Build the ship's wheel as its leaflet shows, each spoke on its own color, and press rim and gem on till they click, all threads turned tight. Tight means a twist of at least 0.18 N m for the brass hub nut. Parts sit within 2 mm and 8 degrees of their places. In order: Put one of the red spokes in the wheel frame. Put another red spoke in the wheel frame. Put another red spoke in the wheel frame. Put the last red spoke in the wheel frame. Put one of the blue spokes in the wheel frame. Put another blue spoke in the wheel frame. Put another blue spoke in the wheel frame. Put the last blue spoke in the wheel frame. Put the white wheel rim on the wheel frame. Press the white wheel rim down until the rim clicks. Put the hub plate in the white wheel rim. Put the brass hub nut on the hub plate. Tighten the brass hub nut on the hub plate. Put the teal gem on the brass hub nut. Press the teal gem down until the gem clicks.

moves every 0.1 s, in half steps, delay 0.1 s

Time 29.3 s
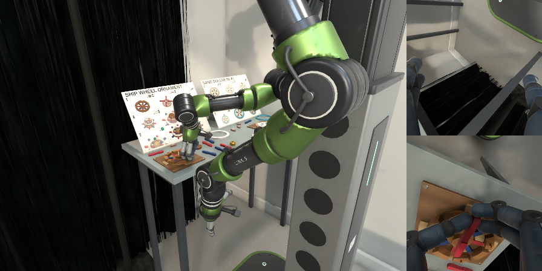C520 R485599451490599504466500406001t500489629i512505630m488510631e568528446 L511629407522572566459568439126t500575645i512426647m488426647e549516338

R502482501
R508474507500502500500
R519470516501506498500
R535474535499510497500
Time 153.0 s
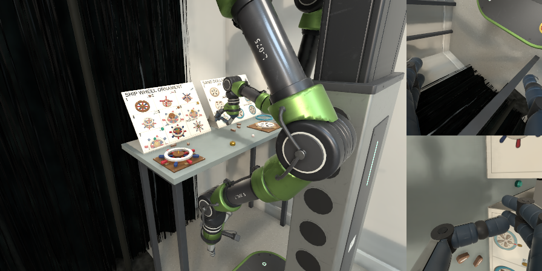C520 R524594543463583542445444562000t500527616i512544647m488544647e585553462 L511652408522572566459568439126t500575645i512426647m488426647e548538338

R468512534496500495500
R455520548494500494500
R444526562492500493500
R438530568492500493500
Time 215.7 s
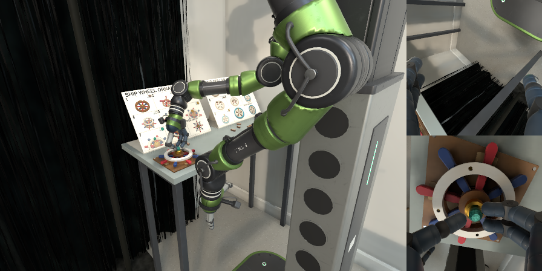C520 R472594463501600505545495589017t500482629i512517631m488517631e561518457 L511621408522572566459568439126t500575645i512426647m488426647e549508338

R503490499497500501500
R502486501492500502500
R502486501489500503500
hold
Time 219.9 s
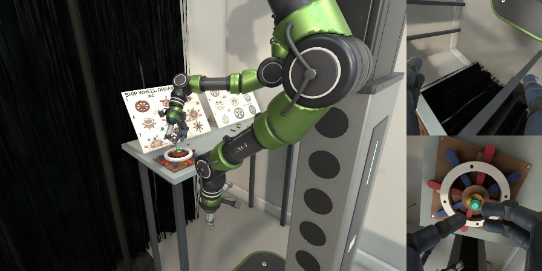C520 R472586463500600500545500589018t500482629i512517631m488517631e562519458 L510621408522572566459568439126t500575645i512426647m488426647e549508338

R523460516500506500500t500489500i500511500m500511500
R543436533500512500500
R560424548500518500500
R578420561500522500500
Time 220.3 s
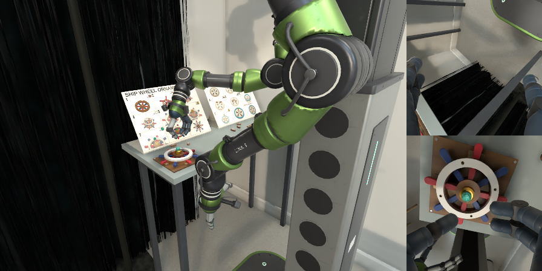C520 R476579467500600500549500587038t500472629i512527631m488527631e566520458 L511621408522572566459568439126t500575645i512426647m488426647e549508338

R589426570500526500500
R596448574501528498500
R598474577501528498500
R598492577501530498500
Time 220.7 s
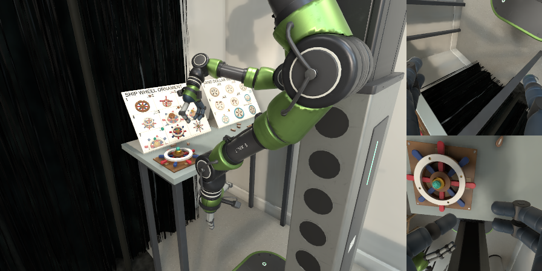C520 R490568478499600500561501579040t500471629i512528631m488528631e578523457 L511621408522572566459568439126t500575645i512426647m488426647e549508338

R598500577501530498500
R598500577501530498500
R596500576501528498500
R587500568501524498500
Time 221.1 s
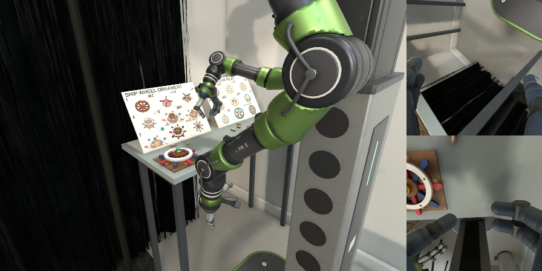C520 R506568491499600500574501567040t500471629i512528631m488528631e588524454 L511621408522572566459568439126t500575645i512426647m488426647e549508338

R571500557501520498500
R551500540501516498500
R533500527
R518500513501506498500
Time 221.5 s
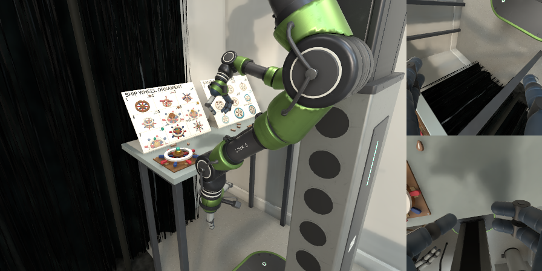C520 R518568500500600499581501558040t500471629i512528631m488528631e592524451 L511621408521572566459568439126t500575645i512426647m488426647e549508338

hold
hold
hold
hold
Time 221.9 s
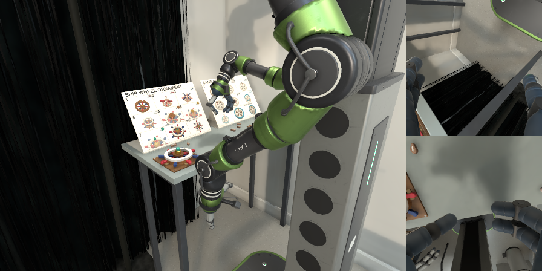C520 R519568501500600500582500557040t500471629i512528631m488528631e593524450 L511621408522572566459568439126t500575645i512426647m488426647e549508338

hold
hold
hold
hold
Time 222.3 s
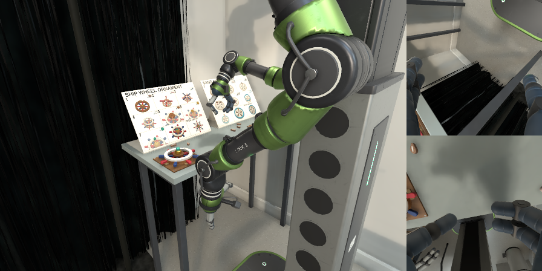C520 R519568501500600500582500557040t500471629i512528631m488528631e593524450 L511621408522572566459568439126t500575645i512426647m488426647e549508338

hold
hold
hold
hold
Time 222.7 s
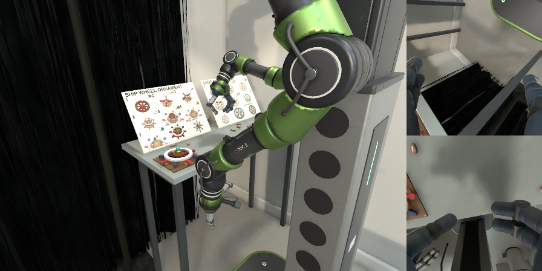C520 R519568501500600500582500557040t500471629i512528631m488528631e593524450 L511621408522572566459568439126t500575645i512426647m488426647e549508338

done
